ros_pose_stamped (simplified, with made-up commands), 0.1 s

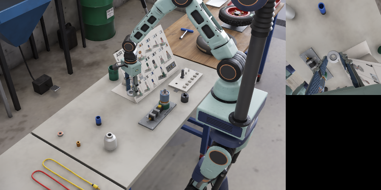R 505 88 944, 1 0 -100, 95 -30 1, 48. Base. Camera -330 1188 2029, 44 -64 -63, -83 -56 -1
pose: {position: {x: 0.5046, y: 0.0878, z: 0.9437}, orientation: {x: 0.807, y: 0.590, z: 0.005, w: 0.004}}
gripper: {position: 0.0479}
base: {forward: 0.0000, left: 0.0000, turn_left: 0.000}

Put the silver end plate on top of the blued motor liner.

pose: {position: {x: 0.4727, y: 0.0672, z: 0.9587}, orientation: {x: 0.692, y: 0.721, z: 0.001, w: 0.003}}
gripper: {position: 0.0382}
